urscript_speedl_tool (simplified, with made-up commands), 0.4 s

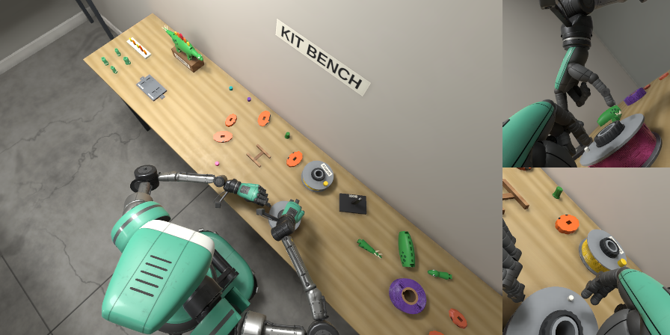R 138 1125 222, 0 100 0, 54 0 84, 69, tips 14 4 124, 24 88 125, 6 89 125, -10 41 63, -21 40 57. L 46 1162 269, 70 65 -29, -60 76 25, 20, tips 15 -22 124, 15 -71 125, 6 -44 74, -10 -40 66, -22 -39 59. Base. Camera 1228, -1 93 36, 100 1 0

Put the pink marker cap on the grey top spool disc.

right: speedl(in_tool([-0.003, -0.001, -0.006, 0.00, 0.00, 0.00]), a=5)
right: rq_move(71)
right: set_thumb([0.000, 0.000, 0.000])
right: set_index([0.000, 0.000, 0.000])
right: set_middle([0.000, 0.000, 0.000])
right: set_ring([0.000, 0.000, 0.006])
right: set_little([-0.001, -0.001, 0.004])
left: speedl(in_tool([-0.003, 0.003, -0.006, -0.01, 0.00, -0.01]), a=5)
left: rq_move(201)
left: set_thumb([0.000, 0.000, 0.000])
left: set_index([0.000, 0.000, 0.000])
left: set_middle([0.000, 0.000, 0.000])
left: set_ring([0.000, 0.000, 0.000])
left: set_little([0.000, 0.000, 0.000])
set_base([0.000, 0.000, 0.000])
